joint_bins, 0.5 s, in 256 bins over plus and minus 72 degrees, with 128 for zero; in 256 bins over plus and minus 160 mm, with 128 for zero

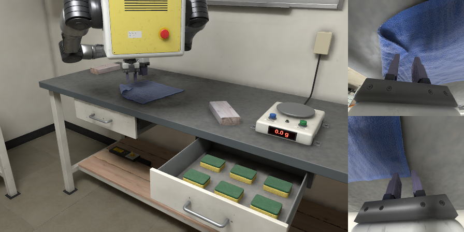R joints 62 14 -76 58 65 -87 -76, 608 -105 222, -9 -5 -99, 87 49 -11, 26. L joints 57 15 -83 91 59 -88 74, 460 -10 228, 0 0 -100, -3 -100 0, 30. Torso joints 481. Base. Camera -1157 212 700, 88 -26 -40, -28 -96 1

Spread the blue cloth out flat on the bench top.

128 127 128 127 128 128 126 71 127 127 127 126 127 130 128 83 128 128 128 128
